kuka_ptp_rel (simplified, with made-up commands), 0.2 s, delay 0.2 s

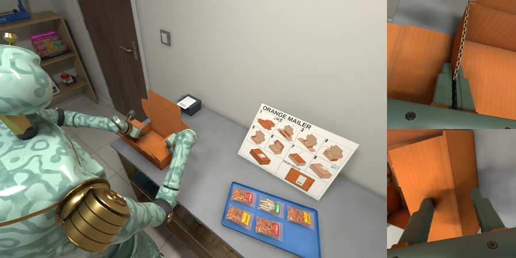R joints 29 1 -16 101 85 -131 78, 471 -47 902, 9 52 -85, 4 -85 -52, 50. L joints 38 46 -62 117 36 -85 91, 486 202 851, 65 -1 -76, -1 -100 0, 3. Torso joints 345. Base. Camera 62 -488 1657, 56 43 -71, 62 -78 2

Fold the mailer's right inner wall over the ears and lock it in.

R: PTP_REL {A1 -1.95, A2 0.65, A3 -9.34, A4 2.34, A5 -19.19, A6 6.34, A7 -0.26}
L: GRIP(0.0)
